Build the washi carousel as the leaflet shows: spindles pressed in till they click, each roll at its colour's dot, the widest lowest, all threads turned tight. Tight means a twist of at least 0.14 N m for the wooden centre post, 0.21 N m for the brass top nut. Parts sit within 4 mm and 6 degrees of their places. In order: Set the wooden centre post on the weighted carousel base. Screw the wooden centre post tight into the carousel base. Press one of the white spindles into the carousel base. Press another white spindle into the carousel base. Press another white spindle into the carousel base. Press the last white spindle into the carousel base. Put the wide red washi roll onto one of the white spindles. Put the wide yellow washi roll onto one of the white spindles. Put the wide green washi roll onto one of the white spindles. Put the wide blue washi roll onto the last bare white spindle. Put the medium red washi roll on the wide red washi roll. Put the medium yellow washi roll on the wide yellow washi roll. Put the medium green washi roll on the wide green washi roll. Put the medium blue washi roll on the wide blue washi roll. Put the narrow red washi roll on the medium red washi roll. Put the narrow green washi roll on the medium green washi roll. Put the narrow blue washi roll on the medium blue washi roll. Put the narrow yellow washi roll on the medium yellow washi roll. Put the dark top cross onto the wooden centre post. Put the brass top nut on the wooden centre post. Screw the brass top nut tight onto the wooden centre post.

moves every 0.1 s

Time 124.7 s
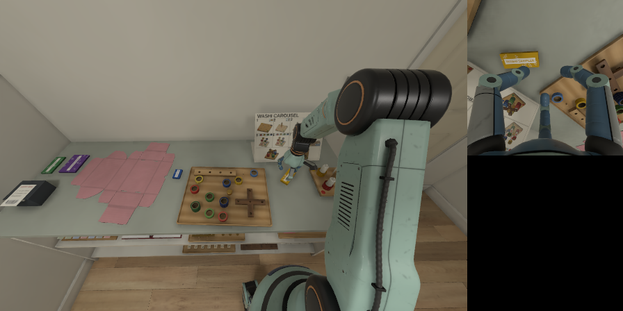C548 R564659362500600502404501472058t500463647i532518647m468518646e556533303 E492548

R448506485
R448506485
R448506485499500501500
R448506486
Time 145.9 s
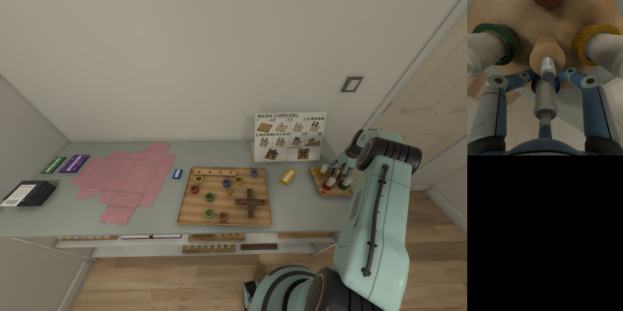C548 R647681380500600502471499596040t500473646i524514646m474514646e601581315 E492548

R500499500t500506498i492495497m509495497
R500498500t500501500i500500501m500501500
R500496500t500498500i502501500m498502500
R500491500t500496500i503502500m497502500
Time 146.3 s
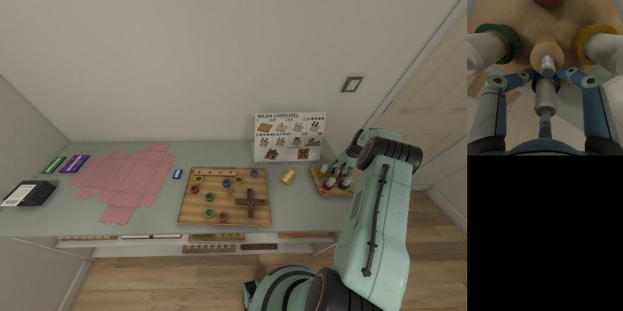C548 R647679380500600502471499596044t500471647i526515647m473516646e601580315 E492548

R500480500t500491500i506504499m494504500
R500469500t500492500i506503500m494503500
R500458500t500495500m497501500
R496452500
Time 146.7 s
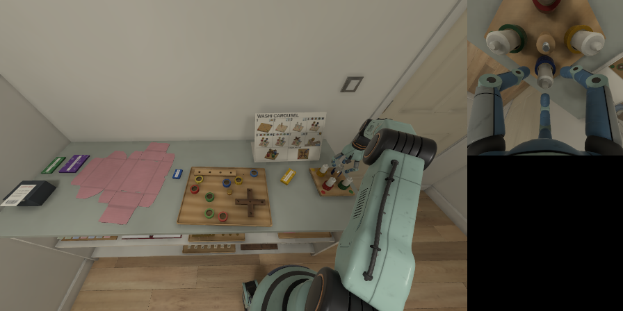C548 R647664380501600502471498596058t500463647i531518647m467519646e599572313 E492548

R481460498500499501500
R463472496500497501500
R451486494499495500500
R447497493499494500500
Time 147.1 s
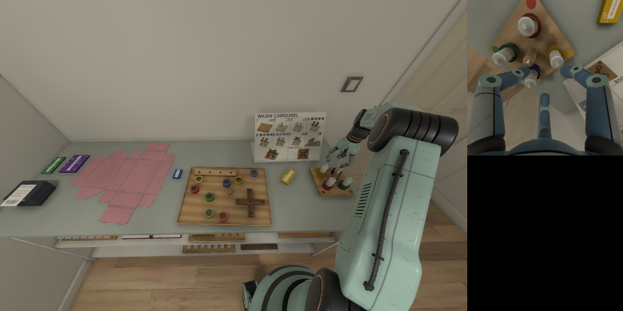C547 R630654378500600502466498594058t500463647i532518647m468518646e591556310 E492548

R446503493499494500500
R445505493500493500500
R446505493500493501500
R446505493499492501500
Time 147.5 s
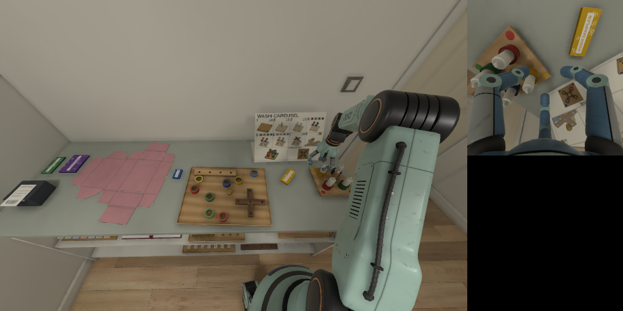C548 R609656375500600502458498591058t500463647i532518647m468518646e578545308 E492548

R447505494499492500500
R446506494500492500500
R446505493500491501500
R446505493500490501500
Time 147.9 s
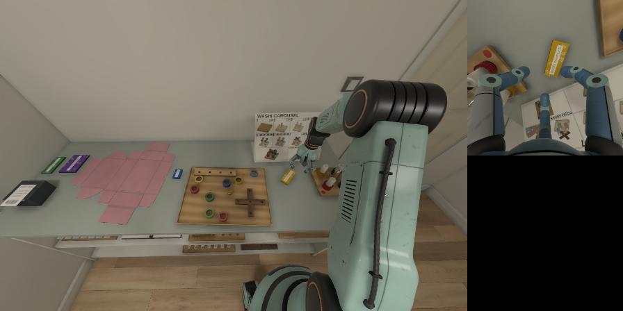C548 R582658372500600502445499584058t500463647i532518647m468518646e566540307 E492548

R446506493499491500500
R447505494499491500500
R447505494500490501500
R447506493500490501500
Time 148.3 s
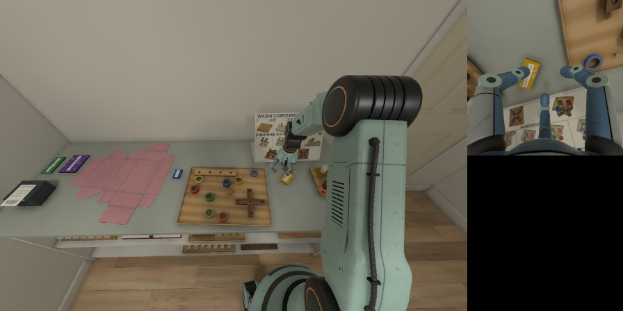C548 R558661369500600501433499575058t500463647i532518647m468518646e555537307 E492548

R447506493500490501500
R447505493500490501500
R446505494500490500500
R446506494500490500500
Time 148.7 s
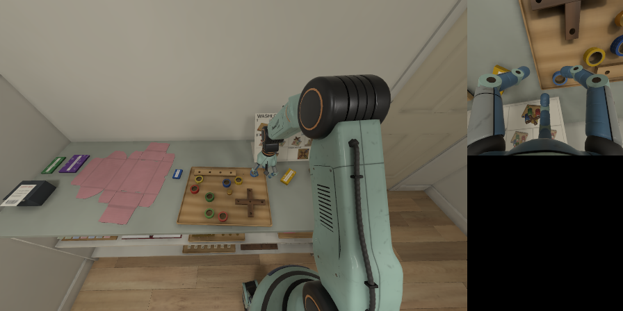C548 R538663366500600501424499565058t500463647i532518647m468518646e543537307 E492548

R446506493500490501500
R446505493499490501500
R447505493499491501500
R447506494500491501500
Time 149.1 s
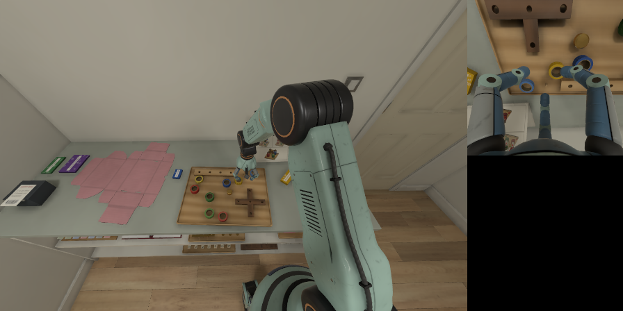C548 R511666363500600501414500552058t500463647i532518647m468518646e531540306 E492548

R447506494500491501500
R447506494500491500500
R447506494500492500500
R447506493500492501500
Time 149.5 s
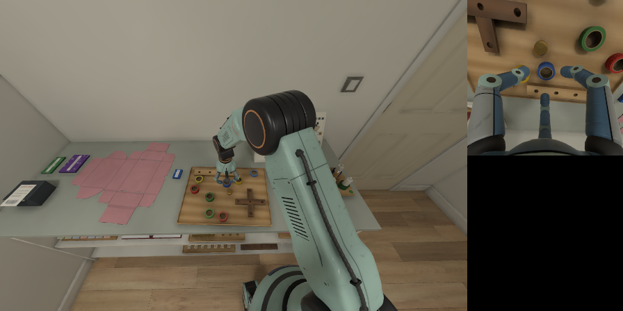C548 R487669360500600501408500540058t500463647i532518647m468518646e519544306 E492548

R446505493500492501500
R446505493500493501500
R445507494500493501500
R447507494500494501500
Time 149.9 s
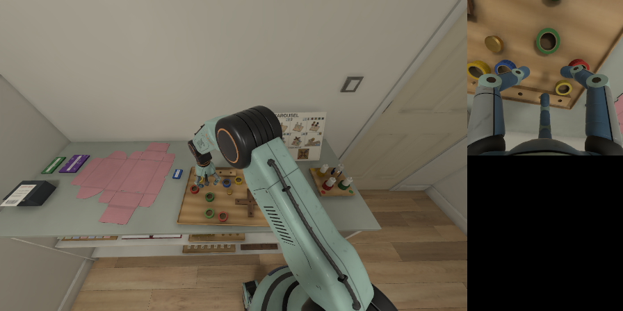C548 R463671357500600500404500530058t500463647i532518647m468518646e506552305 E492548

R452508494500495500500
R459510495501496500500
R471512497501497501500
R482512498
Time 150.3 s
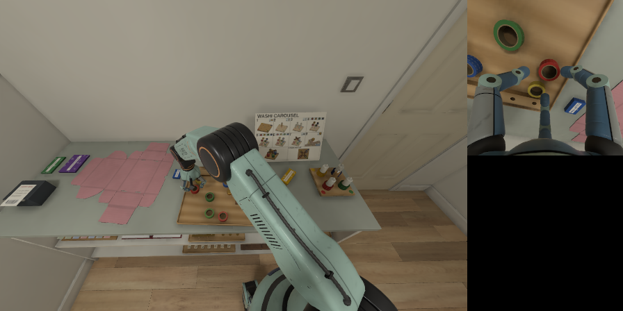C547 R447676355500600501403500524058t500463647i532518647m468518646e496561304 E492548

R491507499
hold
hold
hold
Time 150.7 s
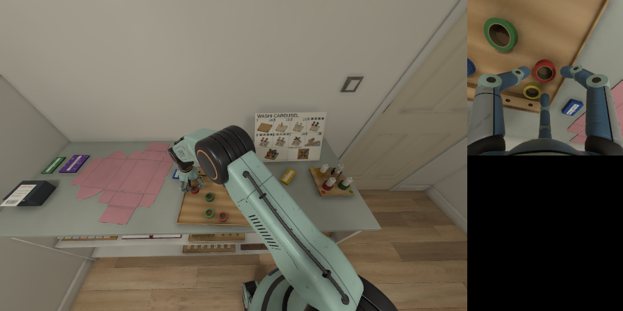C548 R446677355500600501403499524058t500463647i532518647m468518646e494563304 E492548

R501507501
R501513501
R500516501
R500515500
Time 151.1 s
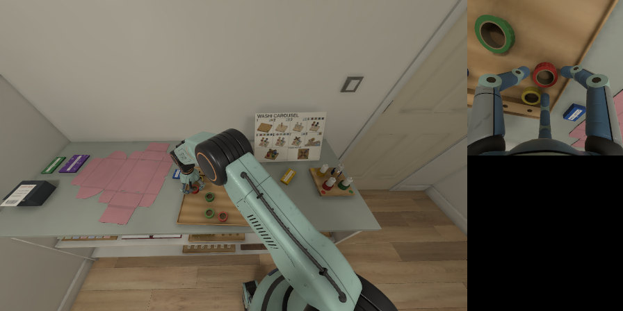C548 R446681355500600501403499524058t500463647i532518647m468518646e494566305 E492548

R500513500
R500512500
R500507500
hold
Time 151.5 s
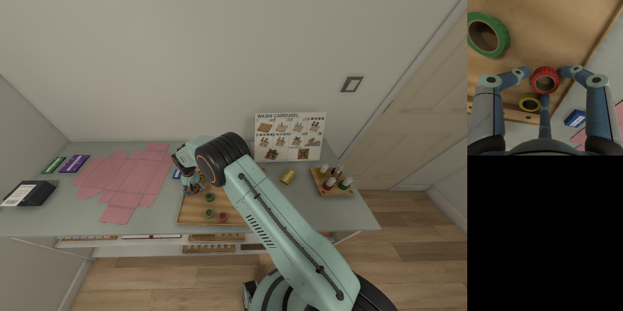C548 R446686355499600501403499524058t500463647i532518647m468518646e493570306 E492548

hold
Rt500505500i495497500m504498500
hold
Rt500505500m504498500
Rt500505500i495497500m504498500
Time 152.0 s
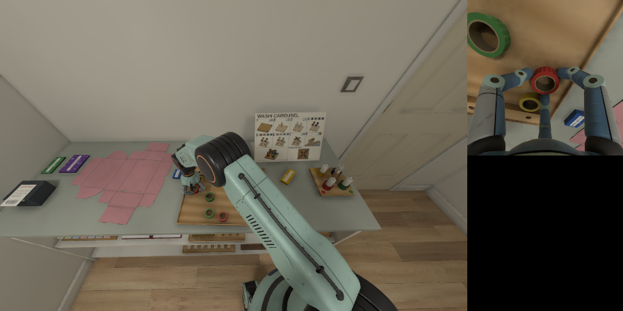C548 R446686355499600501403499524048t500469647i527516647m472516646e493569306 E492548

Rt500505500i495497500m504498500
Rt500505500m504498500
Rt500502500i499500500m504498500
Rt500503499i495497498m504498499
Rt500508497i489493495m510494496
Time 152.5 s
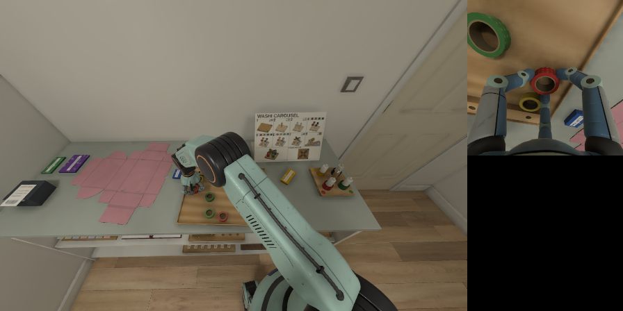C548 R446686355499600501403499524042t500472647i525514647m474515647e493569306 E492548

Rt500510496i487492494m511493495
R500498500i488493495
R500489500t500510496i487492495m513493495
R502479500t500511496i485491494m514492494
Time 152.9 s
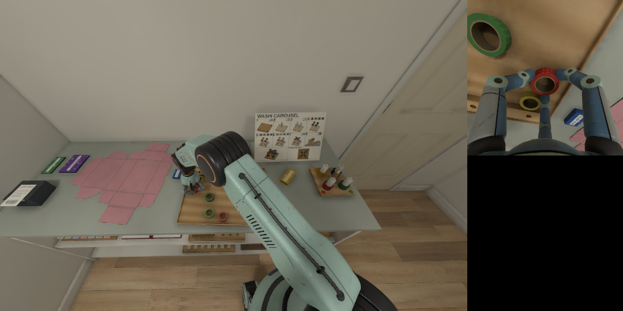C548 R446684355499600501403499524040t500473646i523514646m475514646e493568305 E492548

R513471500t500513495i484490493m516491493
R527468500
R540474501
R548483501
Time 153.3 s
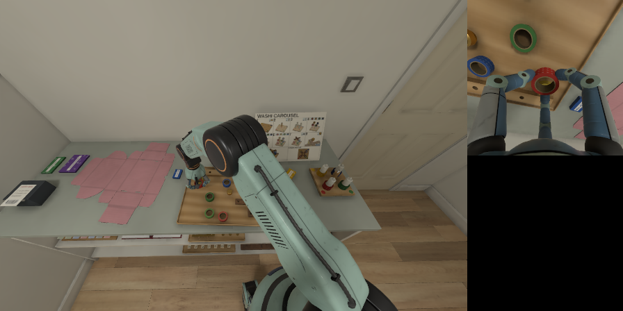C547 R457672356499600501403499524039t500473646i523513646m475514646e501555303 E492548

R551490501
R552492501
R552494500
R552494500
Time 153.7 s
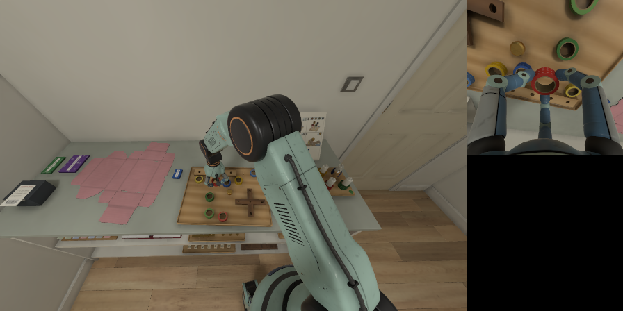C548 R480668356499600501403499524039t500473646i523513646m475514646e514544303 E492548

R551494501
R553494501
R552494501
R551494501
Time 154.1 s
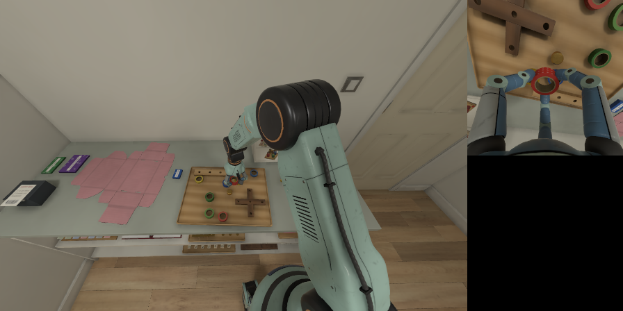C548 R502666356499600501403499524039t500473646i523513646m475514646e526538303 E492548

R553495501
R553494501
R552494501
R551494501
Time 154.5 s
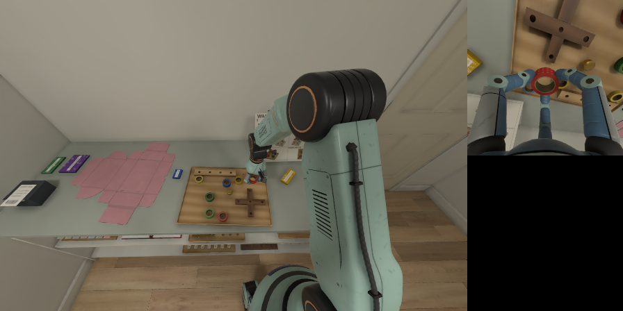C548 R526663357499600501403499524039t500473646i523513646m475514646e538534302 E492548

R552495501
R551495500
R552494500
R552494501
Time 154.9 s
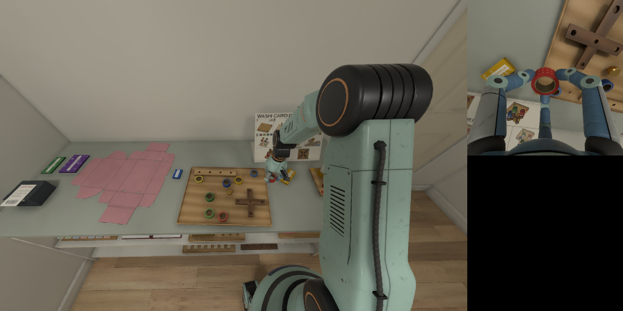C548 R549661357499600501403499524039t500473646i523513646m475514646e549531301 E492548

R552494501
R552494501
R552494501
R552495501
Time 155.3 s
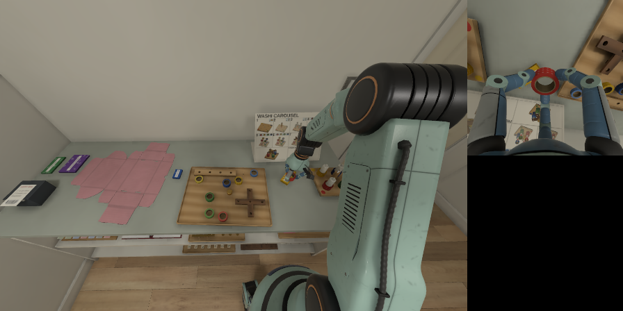C548 R569658357499600501403499524039t500473646i523513646m475514646e560531300 E492548

R552495501
R551495501
R552495502
R552495501
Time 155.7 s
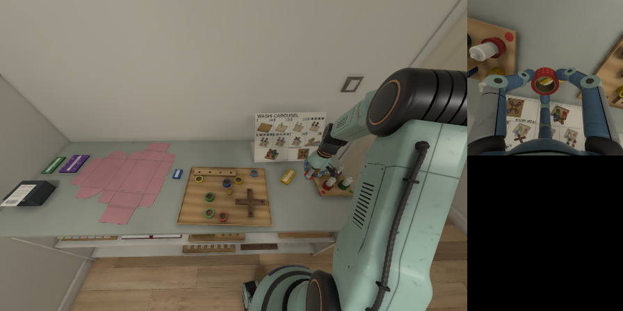C548 R596656358499600501403499524039t500473646i523513646m475514646e571533299 E492548

R552495501
R551497501
R547500501
R541504501
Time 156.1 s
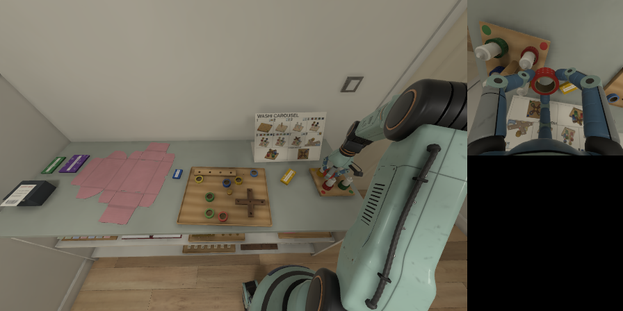C548 R618654358499600501403499524039t500473646i523513646m475514646e582538300 E492548

R527509501
R516512500
R507508500500499499500
hold
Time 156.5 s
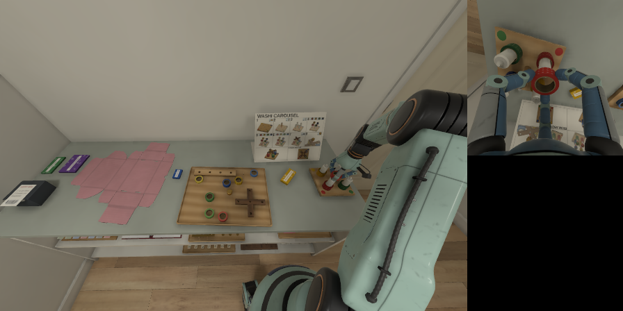C548 R626658358500600501403499524039t500473646i523513646m475514646e587542302 E492548

hold
hold
R499510500
R499519499
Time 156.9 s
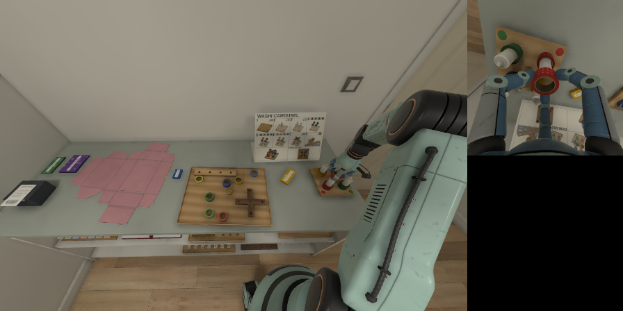C548 R626658358500600501403500523039t500473646i523513646m475514646e587543302 E492548

R500519500
R500516500501501500500
R500521500
R500527500
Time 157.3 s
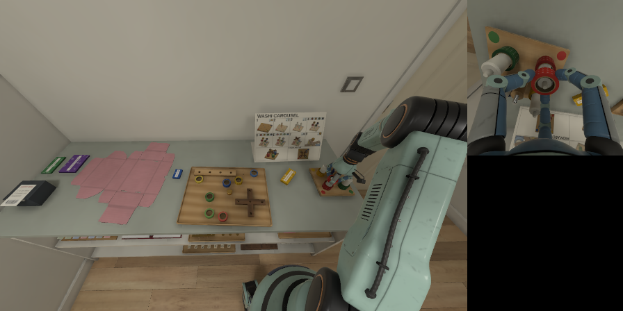C547 R626669358500600502403500524039t500473646i523513646m475514646e589547305 E492548

R500521500
R500511500
hold
R499501500
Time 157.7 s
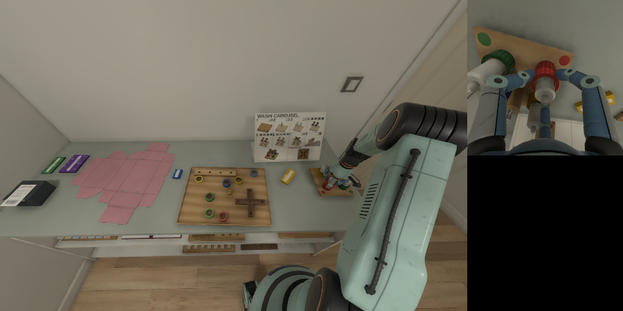C548 R626675358500600502403500524039t500473646i523513646m475514646e590551307 E492548

hold
hold
Rt500510496i488493495m512493495
R500499500t500503499i496497499m504498499
R500496500t500499500i501500500m499501500
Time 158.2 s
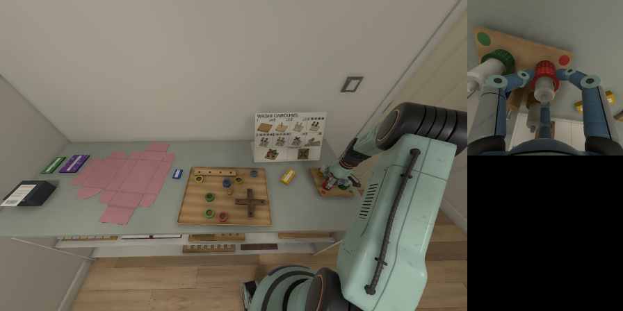C548 R626674358500600502403500524041t500472646i524514646m475515646e590551307 E492548

R500491500t500497500i503502500m497502500
R500482500t500495500i504502500m496502500
R499471500t500491500i507505500m493504500
R493463501500499500500t500493500i506504500m496502500
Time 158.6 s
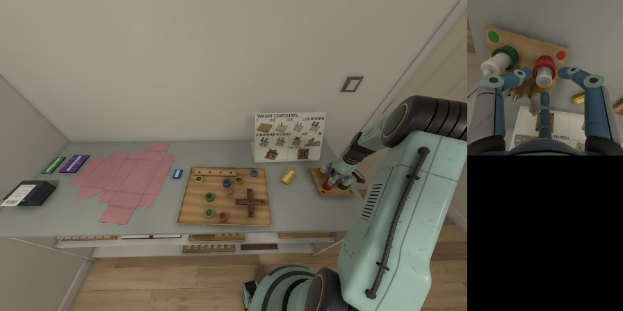C548 R626667358500600502403500524051t500467646i528516647m471517646e588546304 E492548

R483461502500497500500t500496500i504502500
R467473503499495500500
R454490504499494500500
R447501505499492500500
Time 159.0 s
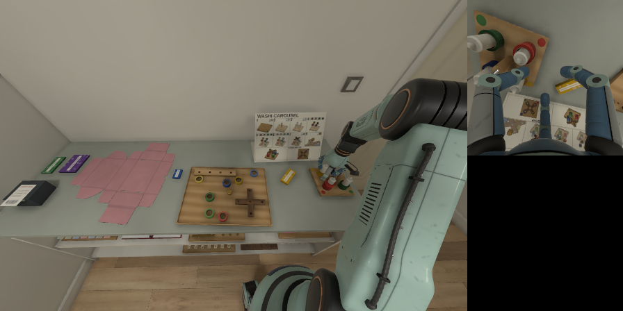C548 R610655360501600502401501516058t500463646i532518647m468518646e579537301 E492548

R448506505499491501500
R448508505500489501500
R447509504500488501500
R447509504500488500500
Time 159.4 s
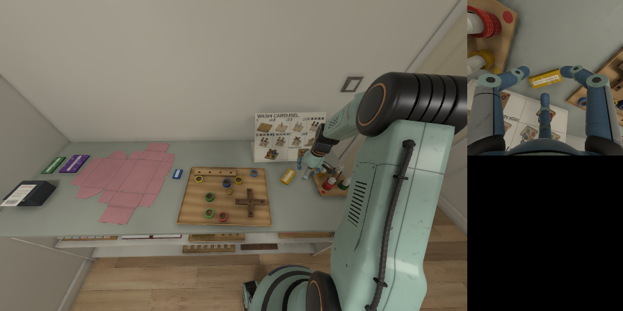C548 R586659362500600501400500500058t500463646i532518647m468518646e568535302 E492548

R448509505500488500500
R447509505500488501500
R449509505500488501500
R448509504500487501500
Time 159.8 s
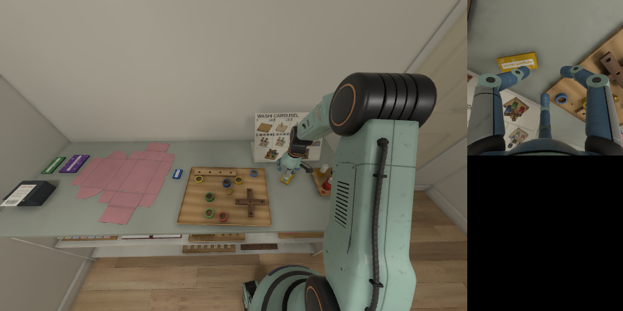C548 R566663364500600501401501483058t500463646i532518647m468518646e557536305 E492548

R448509505500487501500
R447509505500487500500
R448508505500488500500
R448508505500489501500
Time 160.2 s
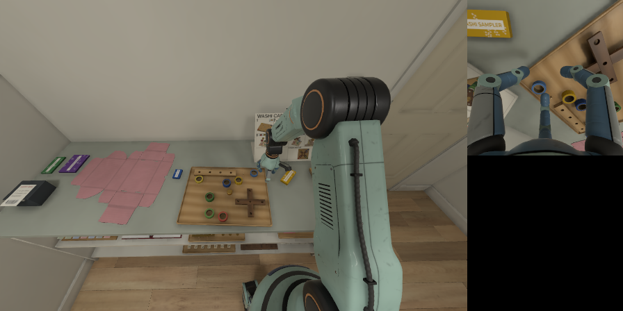C548 R542666366501600501407501464058t500463646i532518647m468518646e545539308 E492548

R448509505500490501500
R449510505500490501500
R449510505500491501500
R453511504500493500500
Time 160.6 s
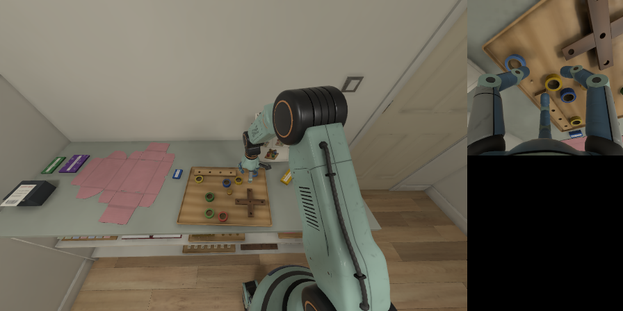C548 R517671368500600500414500450058t500463646i532518647m468518646e534544311 E492548

R459512503500494500500
R472513503501496501500
R483513502
R492508500500499501500
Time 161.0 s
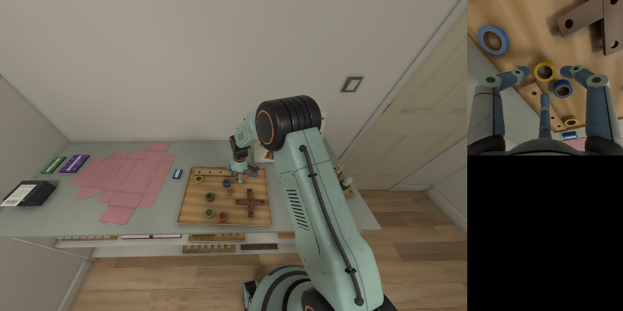C548 R506677369500600501416500445058t500463646i532518647m468518646e526550313 E492548

hold
hold
hold
R502506501
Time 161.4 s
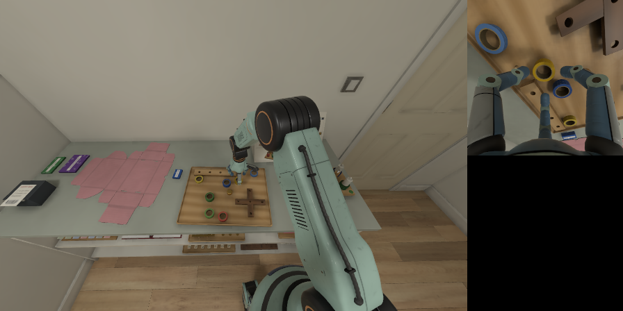C548 R505677369500600501417500445058t500463646i532518647m468518646e525550313 E492548

R503513502
R502516501
R500515500
R500514500
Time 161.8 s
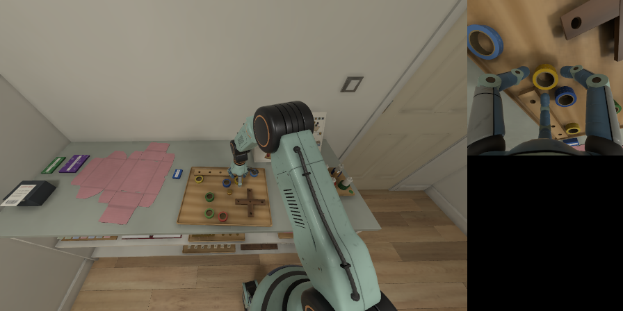C548 R506684369500600500417500445058t500463646i532518647m468518646e525555316 E492548

R500511500
R500507500
hold
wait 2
Rt500505500i496498500m504498500
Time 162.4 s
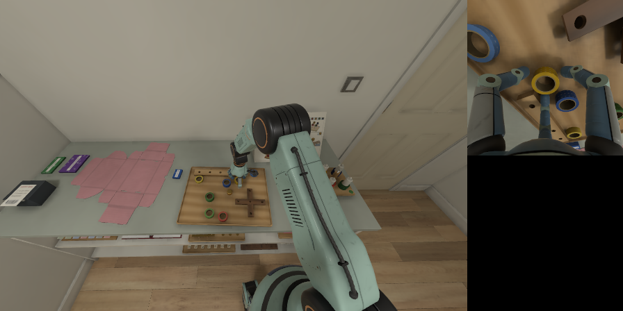C548 R506686370500600501417500445058t500463646i532518647m468518646e525557317 E492548

hold
Rt500505500i496498500
Rt500505500i496498500m504498500
Rt500505500i496498500
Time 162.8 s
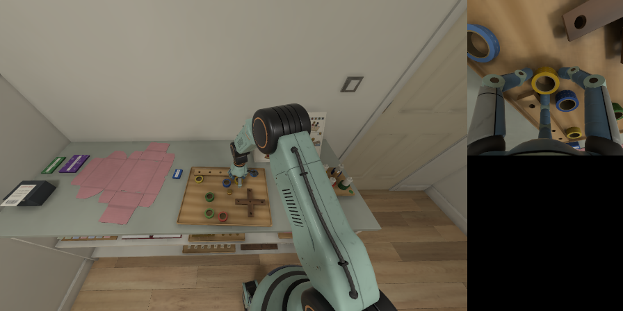C548 R506686370500600501417500445047t500469646i528516647m472516646e525557317 E492548

Rt500505500i496498500m503498500
Rt500499500i496498500m504498500
Rt500504499i494497498m505497499
Rt500509497i488493495m511493496
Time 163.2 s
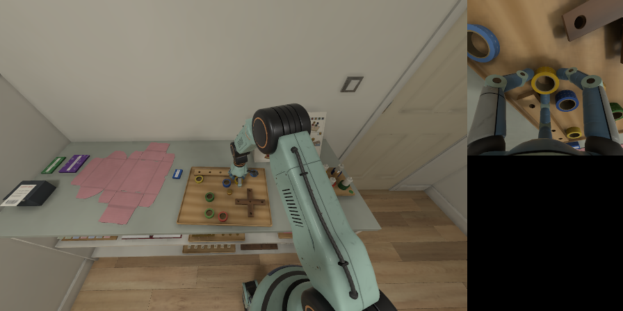C548 R506686370500600501417500445043t500471647i525515647m474515647e525557317 E492548

Rt500515495i484491493m516491493
R500494500t500513495
R500484500
R507474501500501500500i486490493
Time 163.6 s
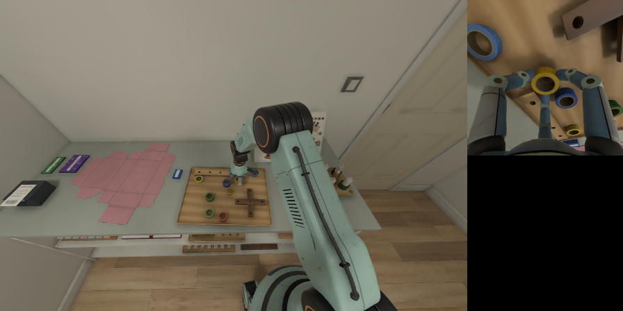C548 R506684369500600501417500445040t500473646i524515646m475514646e525554316 E492548

R518467501
R531469503500501500500
R542477504500502500500
R548485504500503500500
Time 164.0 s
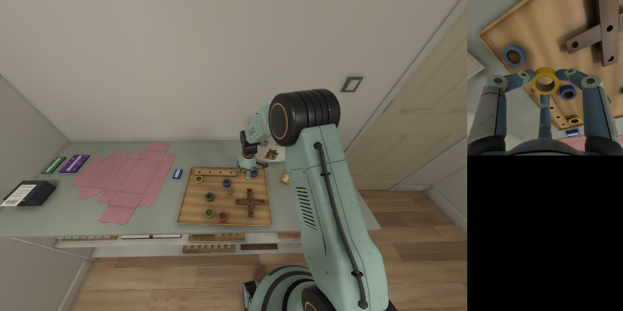C547 R516671371499600501416500446040t500473646i524514646m475514646e533545312 E492548

R551489504499503500500
R551491505499504499500
R551492505500504499500
R552492504500504499500
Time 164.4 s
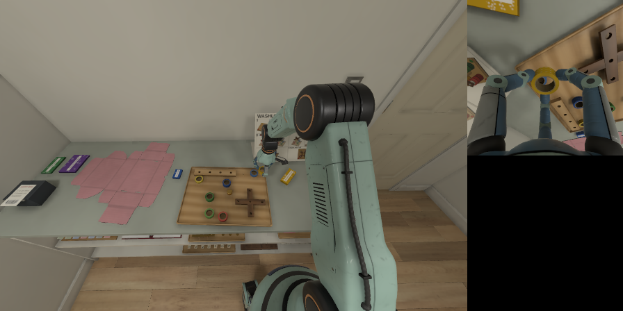C548 R541666373499600501412500452040t500473646i524514646m475514646e545542311 E492548

R551492504500504500500
R551491505500505500500
R552491505500505499500
R551492505500504499500
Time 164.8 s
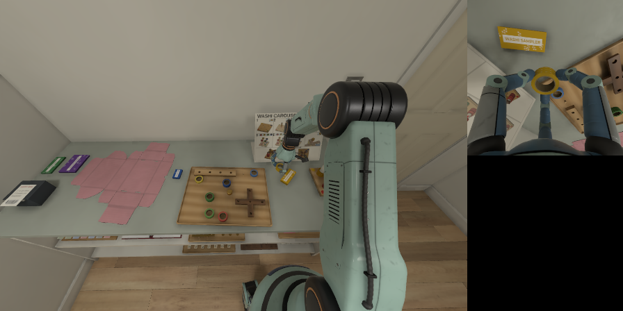C548 R564662375499600501409500458040t500473646i524514646m475514646e557541310 E492548

R551492504500504499500
R552492505500505500500
R550492505500505500500i487490494
R551492504500504499500
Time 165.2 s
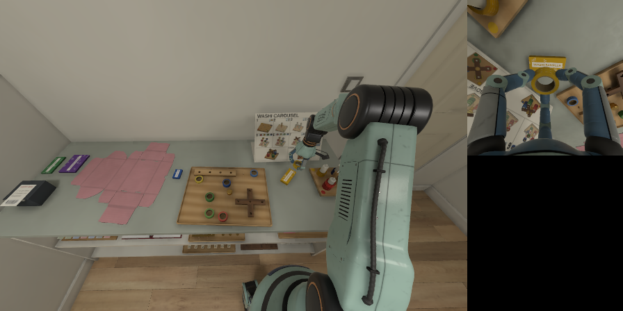C548 R587658377499600501407499464040t500473646i524514646m475514646e568543310 E492548

R551492504500504499500
R552492505500504499500
R551494505500503500500
R548496505500503500500
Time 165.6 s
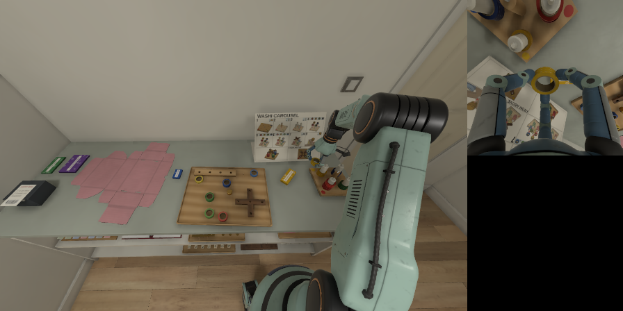C548 R610655378499600501405500469040t500473646i524514646m475514646e579548310 E492548

R543500504
R534505503500502499500
R521510502
R512509501
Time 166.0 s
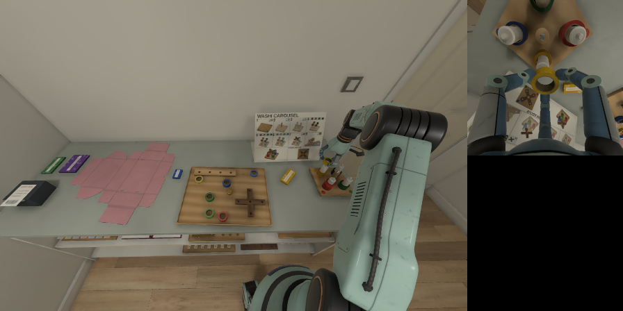C548 R625657380500600500404500472040t500473646i524514646m475514646e587556312 E492548

R504504500
hold
hold
hold
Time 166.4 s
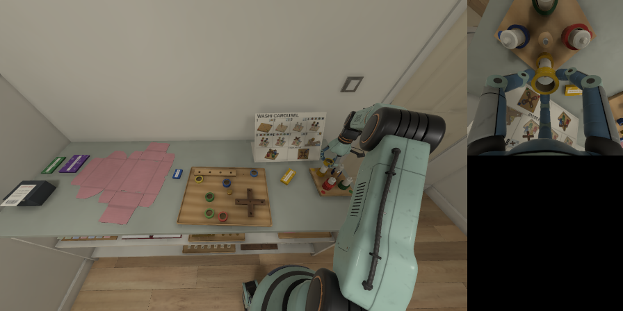C548 R626658380500600500404500472040t500473646i524514646m475514646e587556312 E492548

R499510500
R499519500
R500519500501500500500
R500516500
